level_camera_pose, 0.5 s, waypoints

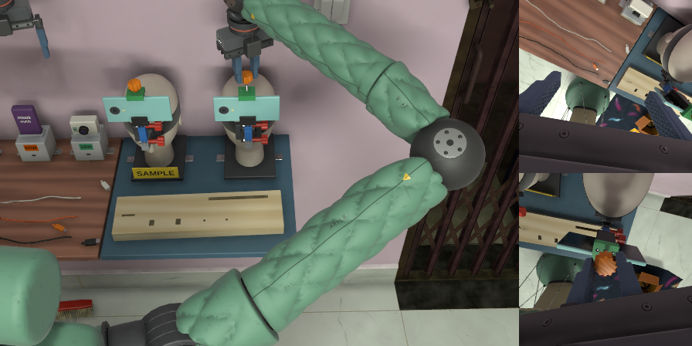R -37 802 1053, 0 100 3, 89 -1 45, 27. L -524 748 1052, 0 100 0, 96 0 27, 110. Camera 1184, -1 73 69, 100 1 0
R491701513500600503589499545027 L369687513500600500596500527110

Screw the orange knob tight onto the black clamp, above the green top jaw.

R491702513501600503589498545000
